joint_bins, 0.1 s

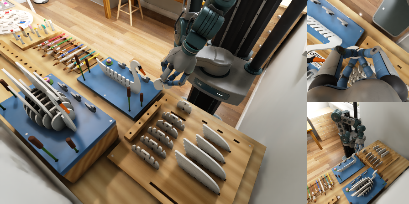R joints 65 -109 -17 138 35 59 -63, 350 -104 997, 14 -27 -95, 24 94 -23, 8, tips 0 -14 156, 14 0 156, 0 13 155, -13 0 155. Torso joints 583. Base. Camera 802 110 1491, -52 -31 -80, -59 81 7

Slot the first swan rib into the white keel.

149 131 120 128 118 125 92 0 128 128 128 128 128 128 128 128 128 128 128 128 128 128 128 128
